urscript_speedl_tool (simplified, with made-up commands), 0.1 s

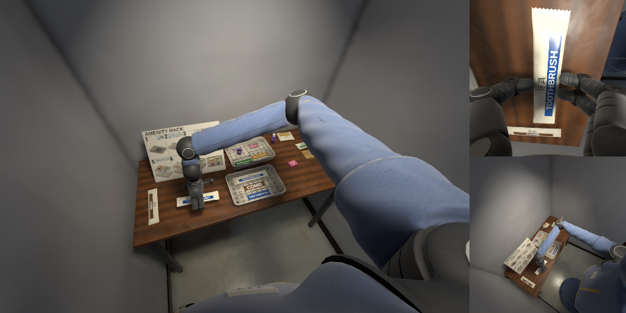R -187 813 462, -6 100 6, 23 7 -97, 39, tips 0 -34 159, 15 28 160, -15 28 160. Base. Head -15 47. Camera 866, 0 73 68, 100 0 0

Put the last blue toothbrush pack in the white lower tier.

speedl(in_tool([0.218, 0.013, -0.095, 0.61, -0.14, -0.06]), a=5)
rq_move(214)
set_thumb([0.000, 0.000, 0.000])
set_index([0.000, 0.000, 0.000])
set_middle([0.000, 0.000, 0.000])
set_base([0.000, 0.000, 0.00])
set_head([0.00, 0.00])
